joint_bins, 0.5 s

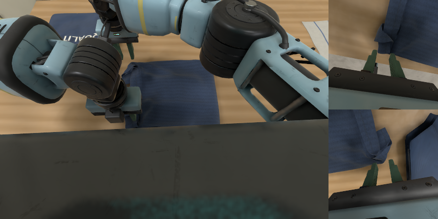R joints 110 -17 -88 41 -97 88 -123, 564 110 898, 1 -1 -100, 0 100 -1, 28. L joints 109 32 -91 133 82 -90 101, 329 97 903, 1 0 -100, 0 -100 0, 32. Torso joints 417. Base. Head -3 66. Camera 168 -3 1300, 41 -2 -91, -5 -100 0

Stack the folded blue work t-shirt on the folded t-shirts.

129 133 129 135 129 130 131 66 130 125 130 127 131 127 129 73 128 128 128 128 128 128
